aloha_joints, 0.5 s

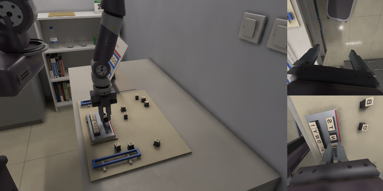R joints 77 44 46 108 0 -17 87, 107 -403 884, 0 1 -100, 27 -96 -1, 17. L joints -35 20 42 93 0 24 35, 350 -16 1031, 0 0 -100, 0 100 0, 94. Torso joints 873. Base. Camera -559 -495 1381, 86 -8 -51, -9 -100 2
[-0.613, 0.352, 0.741, 1.626, 0.001, 0.423, 0.612, 1.00, 1.352, 0.765, 0.802, 1.886, 0.007, -0.305, 1.511, 0.18, 0.873, 0.000, 0.000, 0.000]

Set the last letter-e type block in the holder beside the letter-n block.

[-0.613, 0.353, 0.741, 1.626, 0.001, 0.423, 0.612, 1.00, 1.350, 0.804, 0.808, 1.851, 0.007, -0.315, 1.513, 0.13, 0.873, 0.000, 0.000, 0.000]
